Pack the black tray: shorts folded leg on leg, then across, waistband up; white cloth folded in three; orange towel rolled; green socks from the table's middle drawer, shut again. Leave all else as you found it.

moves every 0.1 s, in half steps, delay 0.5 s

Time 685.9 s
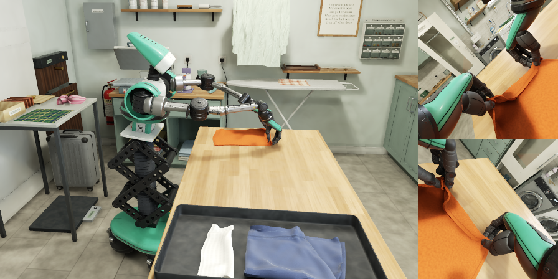C522 R587684694484599497597516517002t517539624i521557625m504555625r487552622l472553609e488632675 L590677735531594486414534539001t514464625i521446626m501450626r487453621l472451609e499627814

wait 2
R500498500500500496500
R498496500502500492500
R496494498502500488500 L498498500500500498500
R494490496504500484500 L498496500
R492488498504500484500 L498496502498500498500
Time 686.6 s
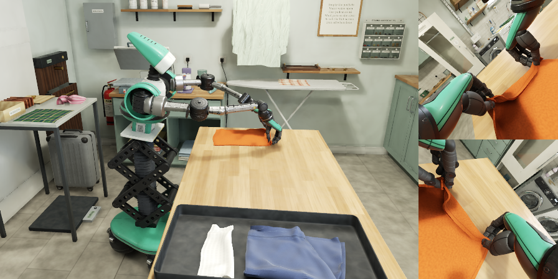C522 R587684694484599497597516517002t517539624i520557625m504555625r487551621l472553609e488632675 L590677735531594486414534539001t514464625i521446626m501450626r487453621l472451609e499627814

R492488498504500484500e483514446 L498496502498500498500
R494488500504500484500
R492488498504500484500 L498498500500500498500
R492488498504500484500 L498496500500500496500
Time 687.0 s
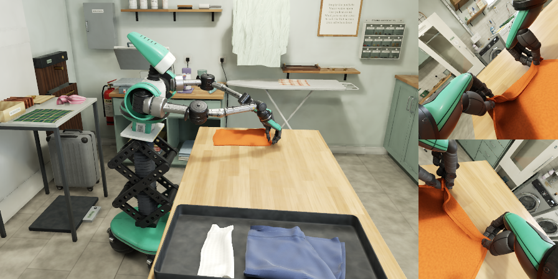C522 R587683694491600498598510517001t517540623i520557625m504555625r487551621l472553609e486637665 L590677735531594486414534539001t514464625i521446626m501450626r487453621l472451609e499627814

R494490498504500484500 L498496502
R496492500502500488500 L498498502498500498500
R496494500502500492500
hold
